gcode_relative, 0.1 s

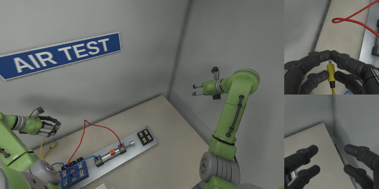R 589 -293 386, 61 13 -78, 14 -99 -5, 39, tips 18 -28 147, 18 27 146, -18 28 147, -18 -28 147. L 422 468 259, 37 -35 -86, -70 -71 -1, 0, tips 18 3 145, 18 -7 146, -18 -11 146, -18 12 145. Base. Camera 112 3 862, 68 2 -73, 3 -100 0

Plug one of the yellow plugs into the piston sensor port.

T1 G91 G1 X0.0 Y0.0 Z0.0 A0.0 B0.0 C0.0 S39.7
T2 G91 G1 X10.2 Y-20.0 Z9.0 A1.0 B0.6 C-2.2 S0.1
